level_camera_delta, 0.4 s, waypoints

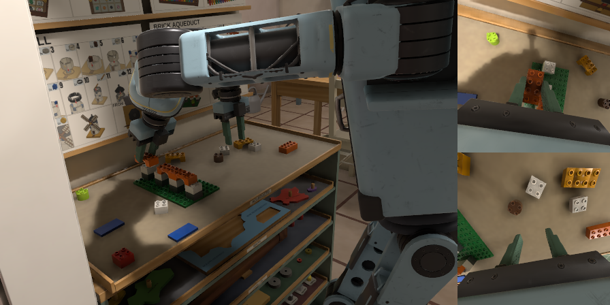R 0 413 1112, 7 100 -6, 71 -1 71, 47. L -240 384 940, -37 87 33, 67 0 74, 31. Base. Camera 1305, -2 38 92, 100 5 0

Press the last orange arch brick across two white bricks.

R550513574506503507500 L503524550500500500470 B500500500
